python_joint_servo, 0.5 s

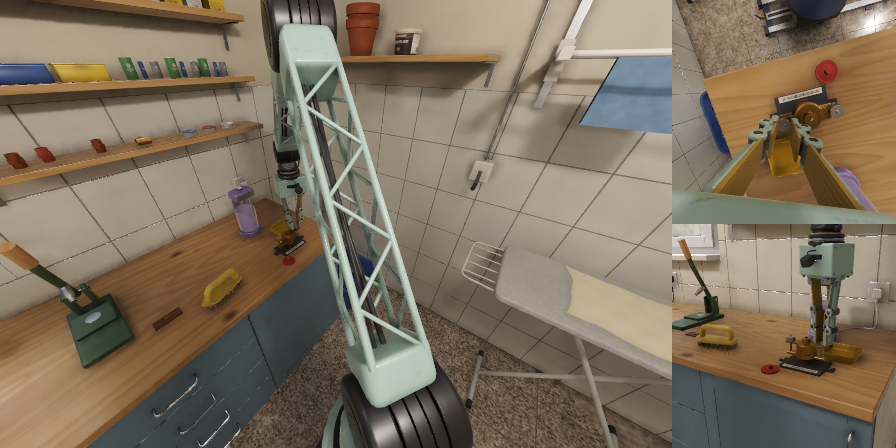R joints 30 41 97 0 42 -9, 727 -408 103, 0 0 -100, 36 93 0, 23. Torso joints 147. Base. Camera 36 141 713, 51 -63 -58, -78 -63 0
arm.servo_j([0.529, 0.709, 1.696, -0.001, 0.734, -0.157])
arm.gripper.move(0.023)
torso.move(0.147)
base.move(0.000, 0.000, 0.000)

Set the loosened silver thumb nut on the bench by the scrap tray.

arm.servo_j([0.528, 0.705, 1.697, -0.008, 0.738, -0.979])
arm.gripper.move(0.000)
